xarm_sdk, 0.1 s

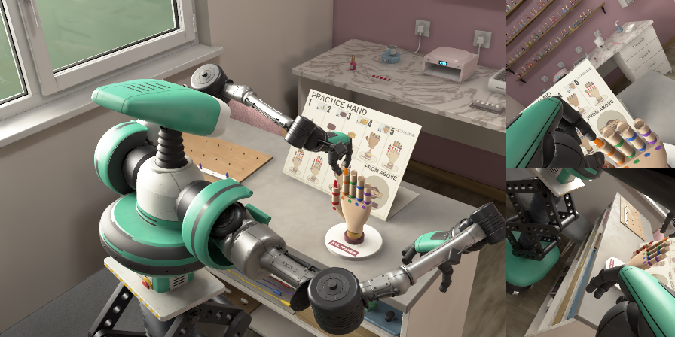R 327 -528 176, 1 0 -100, -6 100 0, 65, tips 15 7 124, 24 87 126, 7 87 125, -10 41 66, -21 39 60. L 453 -175 252, 26 1 -97, -96 -7 -26, 7, tips 15 -31 125, 15 -63 126, 7 -43 74, -10 -40 66, -21 -39 59. Base. Camera -523 -998 1037, 54 66 -52, 75 -65 -5
right.set_servo_cartesian([327.3, -528.2, 176.2, 179.9, 0.9, -176.3])
right.set_gripper_position(579)
right.move_thumb(14.6, 6.9, 124.0)
right.move_index(23.7, 87.3, 125.5)
right.move_middle(6.7, 87.4, 125.4)
right.move_ring(-9.6, 40.6, 66.2)
right.move_little(-21.4, 39.0, 59.7)
left.set_servo_cartesian([452.8, -175.1, 252.3, -165.1, -0.7, -85.7])
left.set_gripper_position(64)
left.move_thumb(15.3, -31.0, 124.7)
left.move_index(15.0, -63.2, 126.1)
left.move_middle(6.7, -43.3, 73.9)
left.move_ring(-10.1, -40.4, 66.3)
left.move_little(-21.5, -39.0, 59.5)
base.move(0.0, 0.0, 0.0)

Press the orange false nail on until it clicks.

right.set_servo_cartesian([329.6, -528.5, 175.4, 179.9, 0.7, -176.3])
right.set_gripper_position(582)
right.move_thumb(14.7, 6.7, 124.0)
right.move_index(23.7, 87.5, 125.5)
right.move_middle(6.7, 87.5, 125.4)
right.move_little(-21.2, 39.5, 59.2)
left.set_servo_cartesian([454.3, -173.8, 252.9, -166.4, -0.1, -85.8])
left.move_thumb(15.2, -31.1, 124.7)
left.move_index(14.5, -62.4, 126.4)
left.move_middle(6.6, -43.3, 73.9)
left.move_ring(-10.1, -40.5, 66.3)
left.move_little(-20.7, -39.1, 59.0)
base.move(0.1, -0.1, 0.0)
